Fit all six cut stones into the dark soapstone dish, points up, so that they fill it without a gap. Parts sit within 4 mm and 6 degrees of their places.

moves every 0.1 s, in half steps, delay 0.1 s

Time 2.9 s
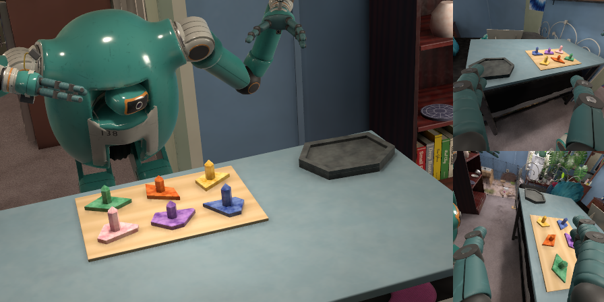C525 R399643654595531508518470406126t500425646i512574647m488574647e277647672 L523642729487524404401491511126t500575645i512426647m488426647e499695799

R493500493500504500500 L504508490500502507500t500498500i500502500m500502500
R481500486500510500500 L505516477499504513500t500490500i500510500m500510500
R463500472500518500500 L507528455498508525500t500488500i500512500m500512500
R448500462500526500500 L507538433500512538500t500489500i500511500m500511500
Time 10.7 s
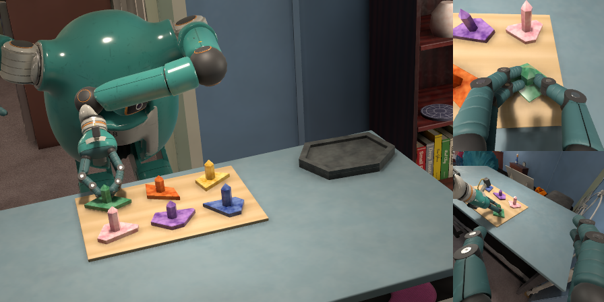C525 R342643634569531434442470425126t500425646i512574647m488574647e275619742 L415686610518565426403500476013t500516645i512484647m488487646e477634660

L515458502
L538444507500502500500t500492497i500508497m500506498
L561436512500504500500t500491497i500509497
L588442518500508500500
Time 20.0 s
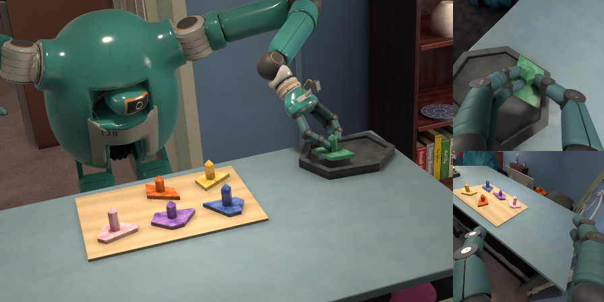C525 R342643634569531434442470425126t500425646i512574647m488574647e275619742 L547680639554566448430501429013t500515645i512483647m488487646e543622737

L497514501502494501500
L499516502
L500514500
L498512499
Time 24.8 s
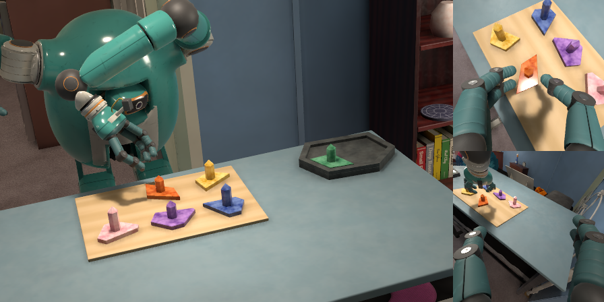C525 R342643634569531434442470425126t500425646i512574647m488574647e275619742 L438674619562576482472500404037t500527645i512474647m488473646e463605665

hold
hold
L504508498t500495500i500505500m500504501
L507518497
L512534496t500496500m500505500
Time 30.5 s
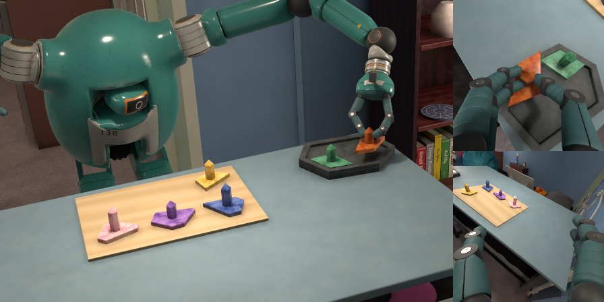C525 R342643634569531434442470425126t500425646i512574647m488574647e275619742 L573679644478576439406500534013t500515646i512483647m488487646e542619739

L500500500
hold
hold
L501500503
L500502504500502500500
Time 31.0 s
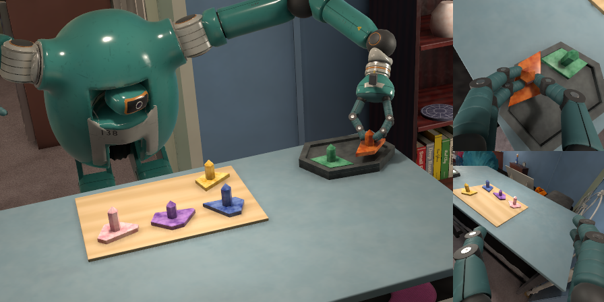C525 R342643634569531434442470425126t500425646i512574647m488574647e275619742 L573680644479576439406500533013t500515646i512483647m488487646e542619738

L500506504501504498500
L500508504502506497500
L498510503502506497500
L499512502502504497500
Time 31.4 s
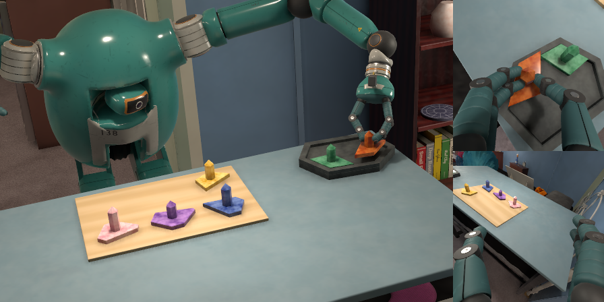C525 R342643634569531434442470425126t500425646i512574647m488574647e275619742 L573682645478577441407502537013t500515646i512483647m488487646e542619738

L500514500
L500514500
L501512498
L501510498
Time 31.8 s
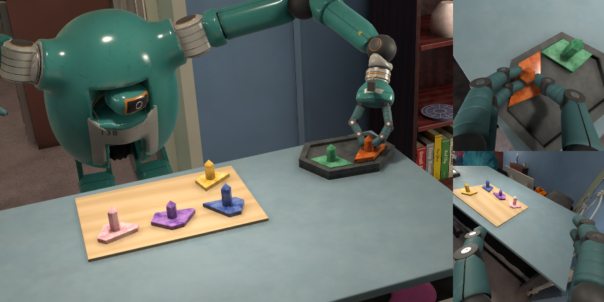C525 R342643634569531434442470425126t500425646i512574647m488574647e275619742 L573685645478578441407502538013t500515646i512483647m488487646e543620737

L501510498
L501508498
L501504498t500490496i500509497m500506498
hold
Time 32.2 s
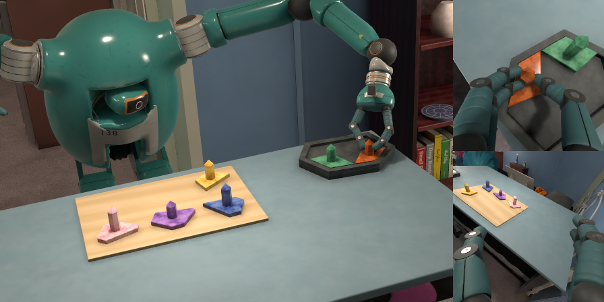C525 R342643634569531434442470425126t500425646i512574647m488574647e275619742 L573687645478578441407502538013t500515646i512483647m488487646e543621736

hold
Lt500494498i500506498m500504499
Lt500499500i500501500m500501500
Lt500501500i500499500m500499500
Lt500503500i500498500m500497500
Lt500504500i500496500m500496500
Lt500506500i500494500m500492500
Lt500510500i500492500m500489500
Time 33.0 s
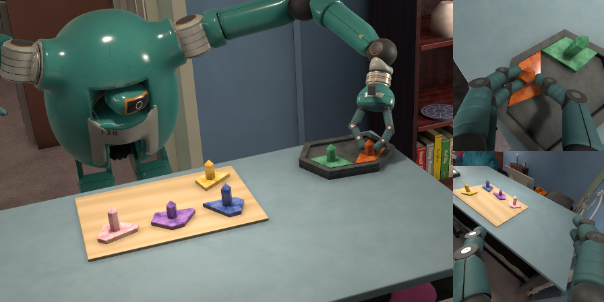C525 R342643634569531434442470425126t500425646i512574647m488574647e275619742 L573687645478578441407502538018t500518646i512481647m488485647e543621736

Lm500490500
Li500497499
hold
hold
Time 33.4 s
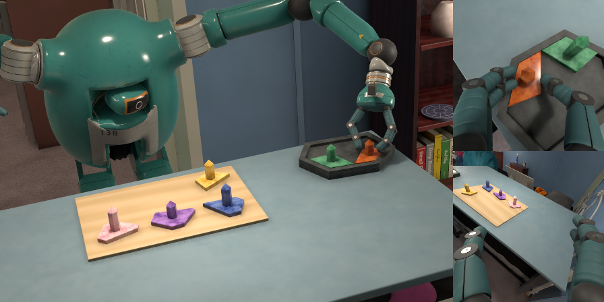C525 R342643634569531434442470425126t500425646i512574647m488574647e275619742 L573687644478578441407502538036t500527646i512474647m488475647e543621736

hold
L500498500
L500490500
L500480500
L498470499
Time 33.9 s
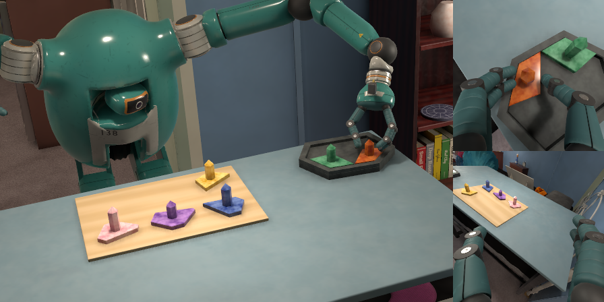C525 R342643634569531434442470425126t500425646i512574647m488574647e275619742 L573684644478578441407502537037t500528646i512474646m488473647e543620737

L492460495
L479442489
L460432482502498501500
L430440468503496499500
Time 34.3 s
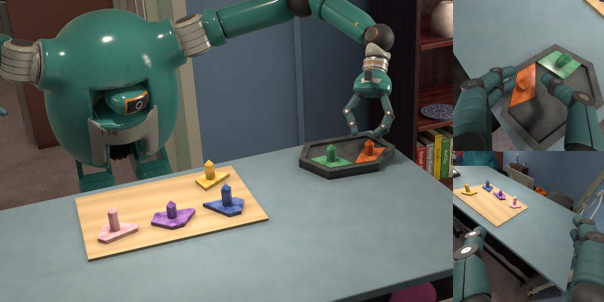C525 R342643634569531434442470425126t500425646i512574647m488574647e275619742 L570675643478578441407502537037t500528646i512474646m488473647e542619738

L406460455503494499500
L391478448503494499500
L388492446502492501500e493480477
L385496446502492501500e492478464
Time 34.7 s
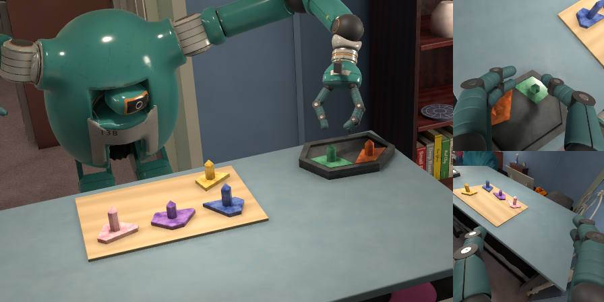C525 R342643634569531434442470425126t500425646i512574647m488574647e275619742 L549667632481579442406502533037t500528646i512474646m488473647e541616739

L387494447502492501500
L387498447504492500500
L388498446504492500500
L386498445502492501500e472466428
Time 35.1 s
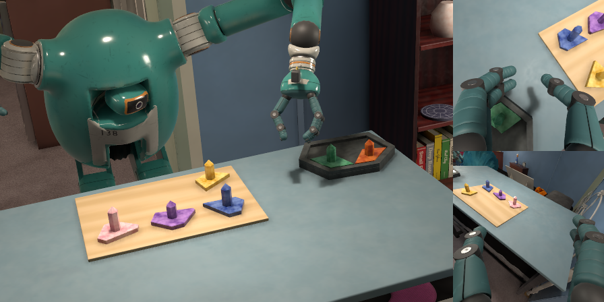C525 R342642634569531434442470425126t500425646i512574647m488574647e275619742 L524666620484580442404501528037t500528646i512474646m488473647e539611730

L388498446502492501500e465464424
L389500447502492501500e457464421
L396508451502494501500
L415516458
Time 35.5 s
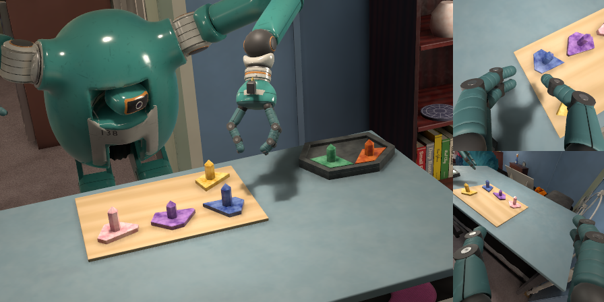C525 R342643634569531434442470425126t500425646i512574647m488574647e275619742 L500666608487581442403500523037t500528646i512474646m488473647e532604712

L437520469
L463522484
L484518492
L495512497
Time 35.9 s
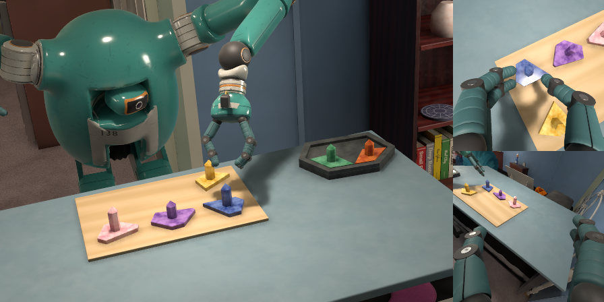C525 R342643634569531434442470425126t500425646i512574647m488574647e275619742 L488670602487581443402500522037t500528646i512474646m488473647e525602701

L500504500
hold
hold
L499508497t500497500i500501500m500502500
L499520494t500495499i500503500m500503500
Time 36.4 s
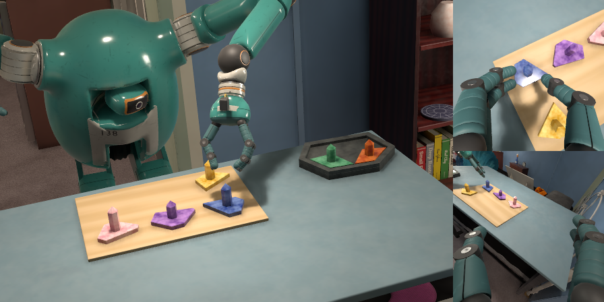C525 R342643634569531434442470425126t500425646i512574647m488574647e275619742 L487671602487581442402500522037t500528646i512474646m488473647e525602700

L498536489500498500500t500496500m500504500
L498546485t500497499i500502500e489510476
L498546485t500494498i500504499m500505499
L496540483t500498500i500501500m500501500
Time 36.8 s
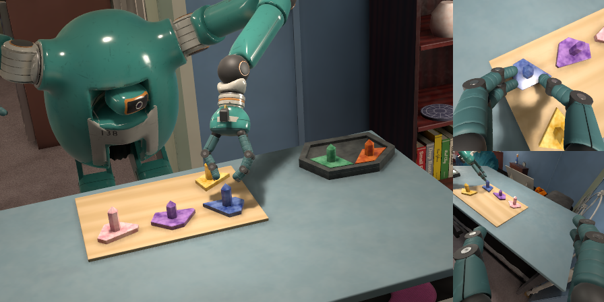C525 R342642634569531434442470425126t500425646i512574647m488574647e275619742 L487680599488581442402500521029t500523645i512476646m488477647e523605695

L498530489t500496499i500503499m500503499
L498520492t500501501i500500501m500501500
L499510494t500502501i500501501m500500501
Lm500499501
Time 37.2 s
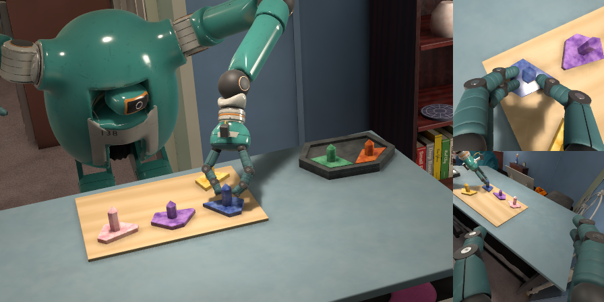C525 R342643634569531434442470425126t500425646i512574647m488574647e275619742 L486685597488581442402500521024t500520645i512478646m488479646e522607692

L500500500m500499500
hold
Lt500496500i500505500m500505500
Lt500495500i500506500m500505500
Lt500495500i500506500m500505500
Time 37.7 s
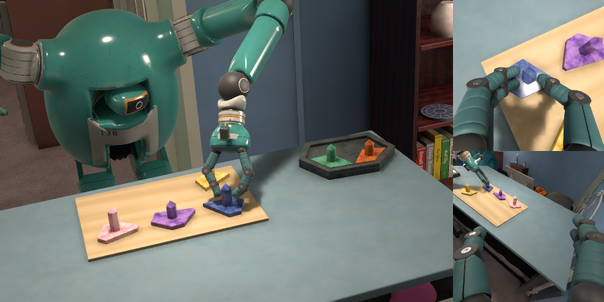C525 R342643634569531434442470425126t500425646i512574647m488574647e275619742 L486686597488581442402500521023t500521646i512481647m488480647e522607692

Lt500495500i500506500m500506500
Lt500499500i500501500m500505500
Li500501499m500505500
Lm500506500
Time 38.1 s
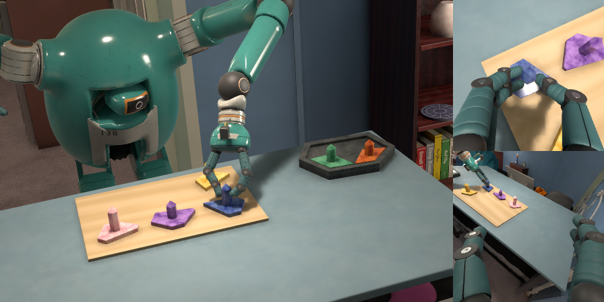C525 R342643634569531434442470425126t500425646i512574647m488574647e275619742 L486686597488581442402500521016t500518646i512484648m488486647e522607692

Lt500497499i500503499m500501500
Lt500493498i500506499m500502499
Lt500489496i500508497m500504497
Lt500488496i500509497m500507497
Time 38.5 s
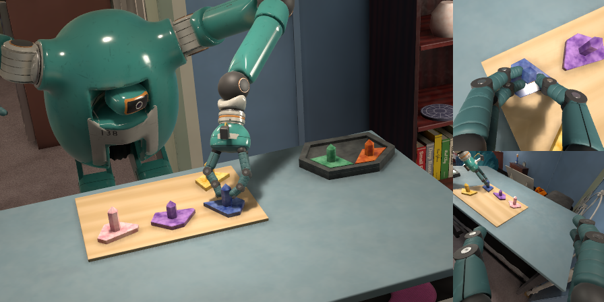C525 R342643634569531434442470425126t500425646i512574647m488574647e275619742 L486686597488581442402500521013t500517646i512485647m488488647e522607692

Lt500490496
L500498500t500491497
L502490501t500493497i500507498m500506498
L507482504
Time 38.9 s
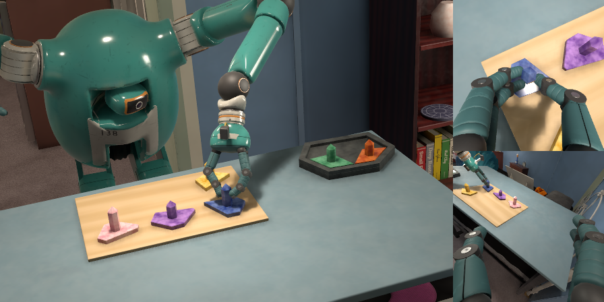C525 R342643634569531434442470425126t500425646i512574647m488574647e275619742 L486685597488581442402500521013t500516646i512485647m488488647e522607692

L514472511
L528466520499496502500
L546464532500482500500t500492497i500508497
L562466541500466500500t500491497i500509497m500507497
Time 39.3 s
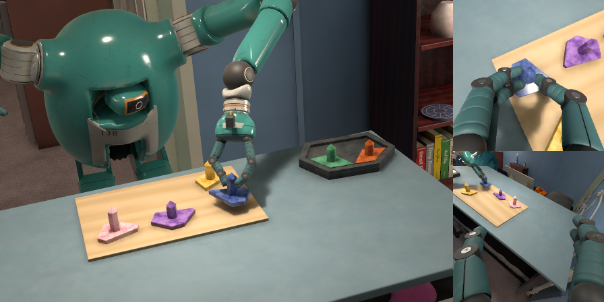C525 R342643634569531434442470424126t500425646i512574647m488574647e275619742 L491679600489581442402500518013t500516645i512485647m488488647e524606697

L562474544500454500500t500490497i500510497m500508497
L557480541500448500500e515492536
L555482537501448498500
L555484537501446498500t500490496e511500521
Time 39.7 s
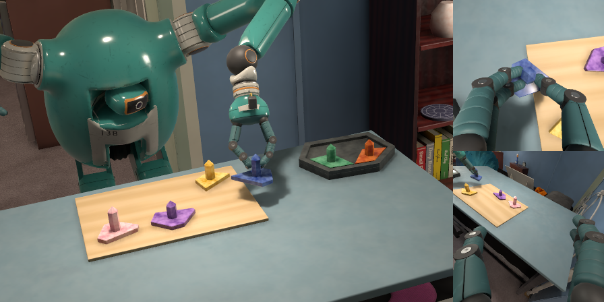C525 R342643634569531434442470424126t500425646i512574647m488574647e275619742 L504674609509581441401500484012t500516646i512485647m488488647e528602707

L555482537500444500500e511504516
L555482537500446500500
L555484537502446501500
L555484537502446501500
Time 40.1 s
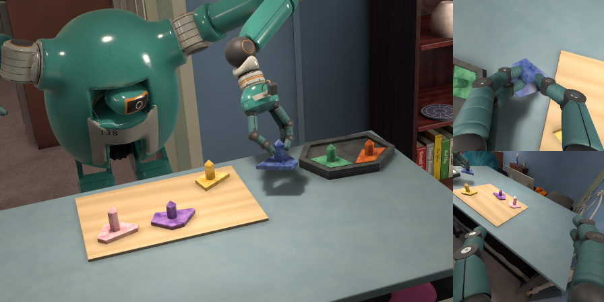C525 R342643634569531434442470425126t500425646i512574647m488574647e275619742 L519670619534581452419499441012t500516646i512485648m488488647e531602711

L555482537501446498500
L553484536501446498500
L554484534501446498500
L556482535500446500500e501506498
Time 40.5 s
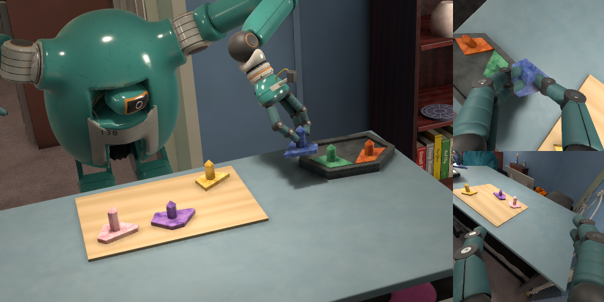C525 R342643634569531434442470424126t500425646i512574647m488574647e275619742 L530667626549581467445500417012t500516646i512485648m488488647e530602712

L556484535500446500500
L558488536501446498500
L557490534501446498500
L559498535500446500500
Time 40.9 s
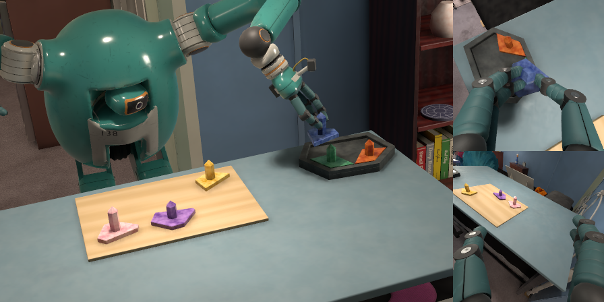C525 R342642634569531434442470425126t500425646i512574647m488574647e275619742 L542664635558581490483500402012t500516645i512485648m488488647e531602711

L561512538500448500500
L561530538503452499500
L546546529501468498500e504516490
L529556518500486500500e505514496
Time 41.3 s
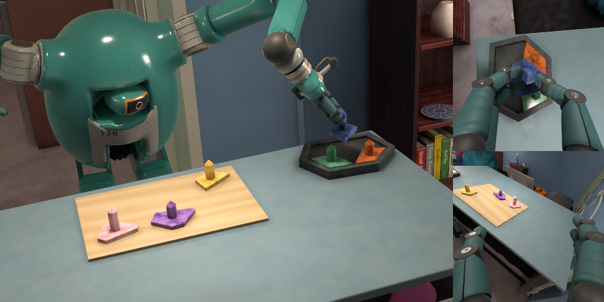C525 R342643634569531434442470425126t500425646i512574647m488574647e275619742 L555668644557581512520500402012t500516645i512485648m488488647e531605709

L514548509500496500500
L505532503
L500516500
hold
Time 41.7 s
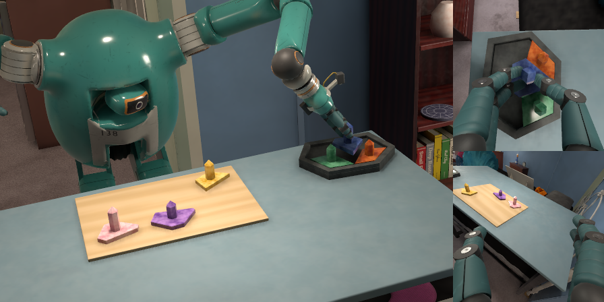C525 R342643634569531434442470425126t500425646i512574647m488574647e275619742 L558677646557581514524500403012t500516645i512485648m488488647e532608708

hold
hold
L499500502500498500500
L499502502
L498506499503496499500
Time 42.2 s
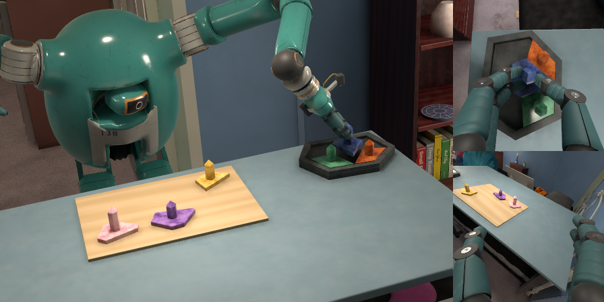C525 R342643634569531434442470425126t500425646i512574647m488574647e275619742 L558678646557581514524500403012t500516645i512485648m488488647e532608708

L498510499503494499500
L498512499503494499500
L498510499503494499500
L498510499
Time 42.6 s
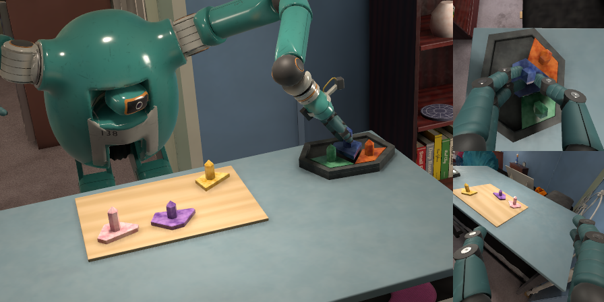C525 R342643634569531434442470425126t500425646i512574647m488574647e275619742 L558680646557580518528502404012t500516645i512485648m488488647e531609706

L500512500
L501512498
L501512498
L499510497
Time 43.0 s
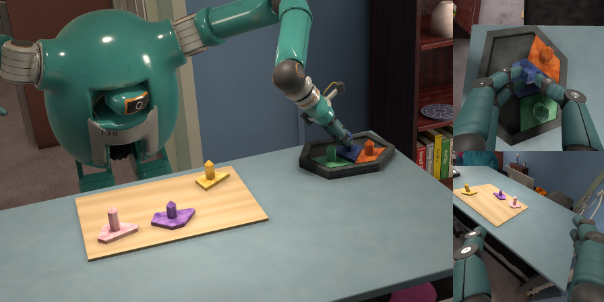C525 R342643634569531434442470425126t500425646i512574647m488574647e275619742 L558683645557580519529502404012t500516645i512485648m488488647e531611704

L499506497
hold
L500500500
Lt500491497i500511496m500509496
L500500500
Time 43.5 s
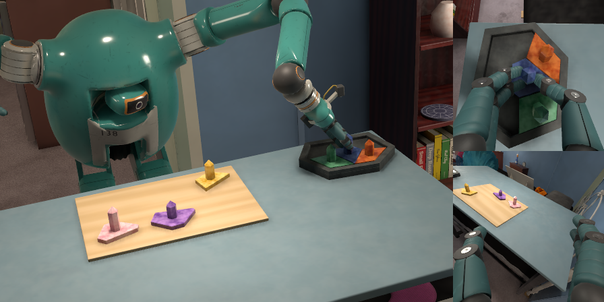C525 R342643634569531434442470425126t500425646i512574647m488574647e275619742 L558684645557580519529502404012t500516645i512485648m488488647e531611703

Lt500494498i500508497m500507497
L500500500t500498499i500503499m500502499
Lt500501500i500499500m500499500
Lt500502500i500498500m500497500
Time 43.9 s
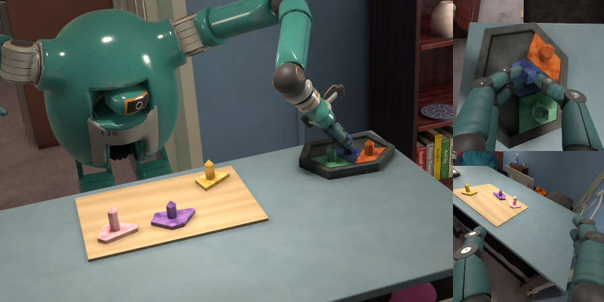C525 R342643634569531434442470425126t500425646i512574647m488574647e275619742 L558684645557580519529502404013t500517646i512484648m488488647e531611703

Lt500503500i500497500m500496500
Lt500504500i500496500m500495500
Lt500510500i500490499m500487500
Lt500508500m500489500
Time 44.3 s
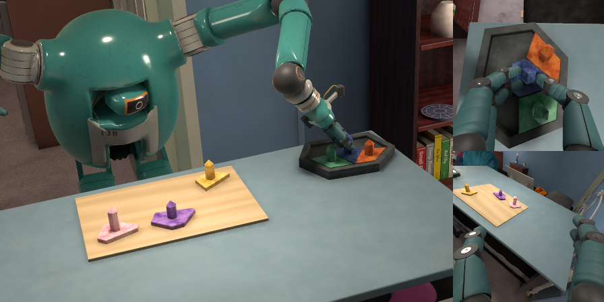C525 R342643634569531434442470425126t500425646i512574647m488574647e275619742 L558684645557580519529502404021t500520646i512480648m488484647e531611703

Li500494499
hold
hold
L500492500
L498482499
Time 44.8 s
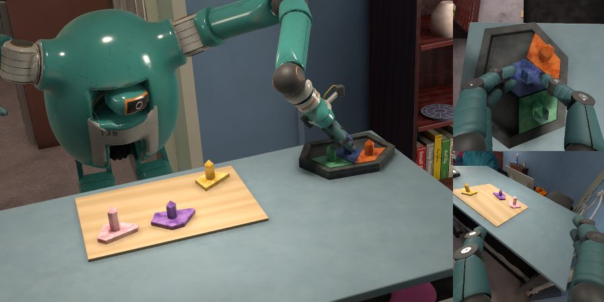C525 R342643634569531434442470425126t500425646i512574647m488574647e275619742 L558684645557580519529502404037t500527646i512473647m488474647e531611703

L494472498
L487464499500504500500
L471458498500518500500
L453456496499532497500
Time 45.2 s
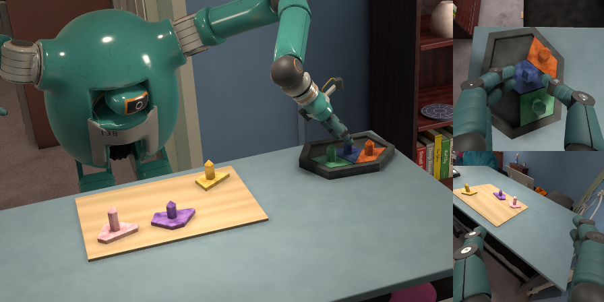C525 R342643634569531434442470425126t500425646i512574647m488574647e275619742 L556679645557580518528502404037t500527646i512473647m488474647e531609705

L447468497500544496500
L449482499500552496500e508482536
L451490500499554497500
L451494500498554496500
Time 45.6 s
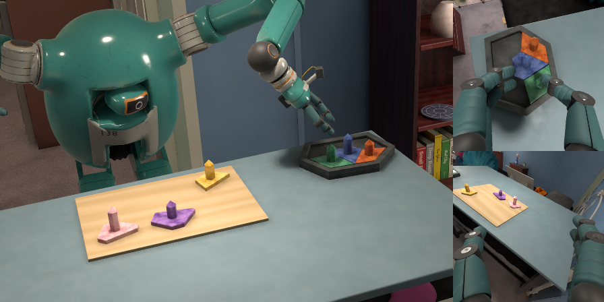C525 R342643634569531434442470424126t500425646i512574647m488574647e275619742 L546671643562579500497502400037t500527646i512473647m488474647e532605712

L452498498498554496500
L453498496498554496500
L453498496498554496500
L453498499498554496500
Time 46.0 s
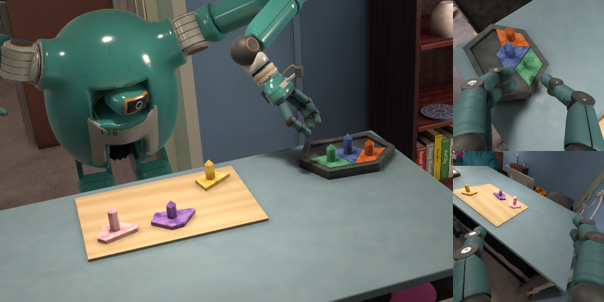C525 R342643634569531435442470424126t500425646i512574647m488574647e275619742 L535670642559576473457501410037t500527646i512473647m488474647e535605721

L453498499497554498500
L454498497497554498500
L454498497497554498500
L453498496496554500500
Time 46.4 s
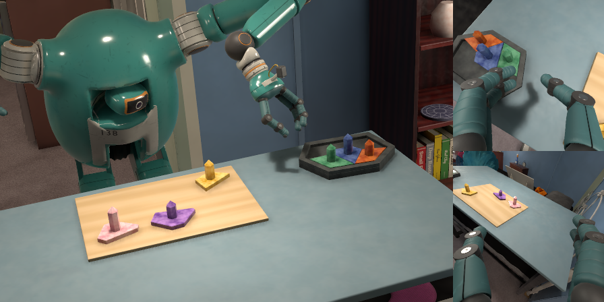C525 R342643634569531434442470424126t500425646i512574647m488574647e275619742 L524670641545574450424502434037t500527646i512473647m488474647e538608730

L454498495497554501500
L455498496497554501500
L455498496496554500500
L455498496494556501500
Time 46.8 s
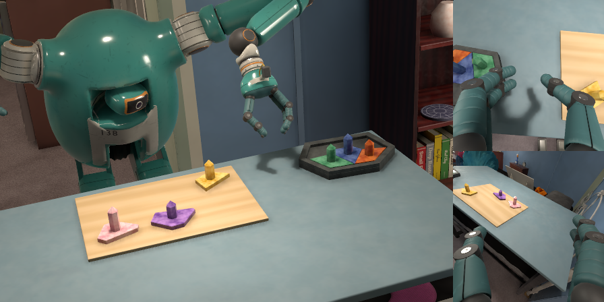C525 R342643634569531434442470424126t500425646i512574647m488574647e275619742 L513669640521572435405501470037t500527646i512473647m488474647e540612739

L454498495496556502500
L454500495496556502500
L454500495494554501500
L454498495494556501500
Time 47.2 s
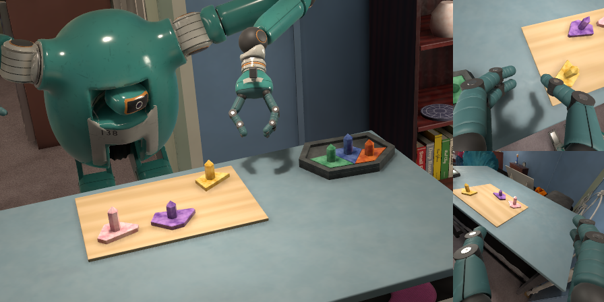C525 R342643634569531434442470425126t500425646i512574647m488574647e275619742 L501669638488570429401500516037t500527646i512473647m488474647e541615745

L452500493496556502500
L447502490496552502500
L438510489496542502500e494484454
L433518491499528502500
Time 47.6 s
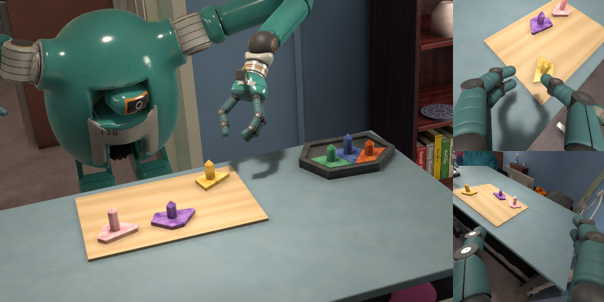C525 R342643634569531434442470425126t500425646i512574647m488574647e275619742 L491669637464568436413500549037t500527646i512473647m488474647e541615741

L451522495
L474524500500504500500
L493514500
hold
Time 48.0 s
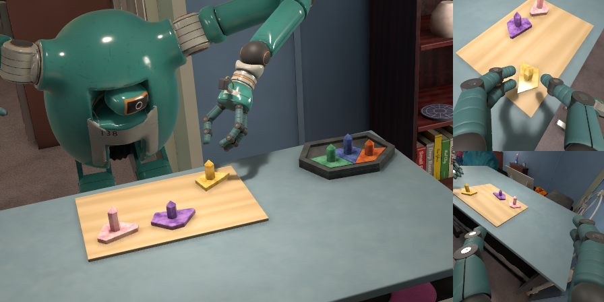C525 R342643634569531434442470425126t500425646i512574647m488574647e275619742 L481673635456567440420500560037t500527646i512473647m488474647e540612733

L500502500
hold
Lt500495500i500504500m500505500
L498508499i500505500
L496518495t500498500i500501500m500501500
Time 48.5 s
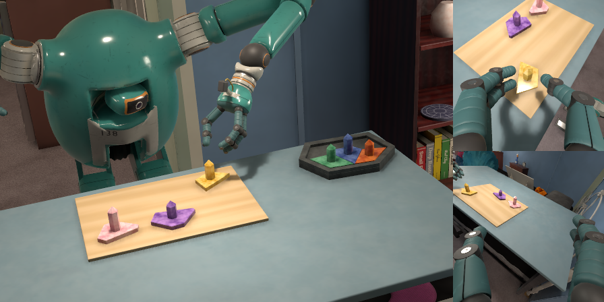C525 R342643634569531434442470425126t500425646i512574647m488574647e275619742 L481674635455567440420500560035t500527646i512474647m488474647e540612733

L491532487t500495498i500504499m500504499
L490540482t500499500i500502500m500501500
L487542483
L488536485
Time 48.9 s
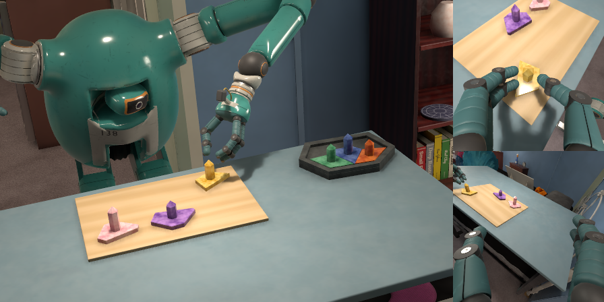C525 R342643634569531434442470425126t500425646i512574647m488574647e275619742 L479680633455567441420500560026t500521645i512478646m488479646e539612727

L490526489
L494518491e499510483
L498510496
hold
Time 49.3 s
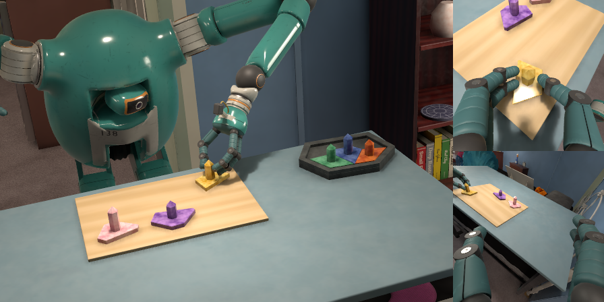C525 R342643634569531434442470425126t500425646i512574647m488574647e275619742 L477687630455567441420500560027t500522646i512478647m488478647e538613721

hold
hold
Lt500495500i500504500m500505500
Lt500494500i500505500
Lt500494500i500505500m500505500
